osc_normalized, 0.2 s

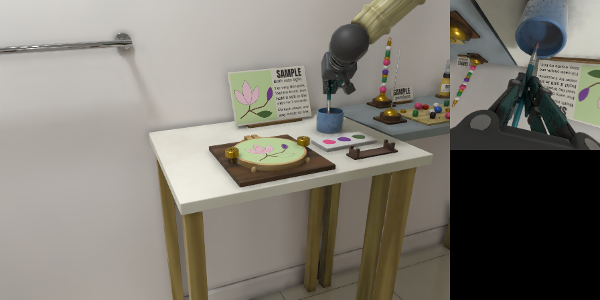R 734 -518 134, 51 -64 -57, 78 62 0, 11. Base. Camera 234 450 351, 65 -67 -37, -72 -69 -3

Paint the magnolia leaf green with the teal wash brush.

[-0.015, 0.091, 0.004, 0.000, 0.000, 0.000, 1.00, 0.000, 0.000, 0.000]
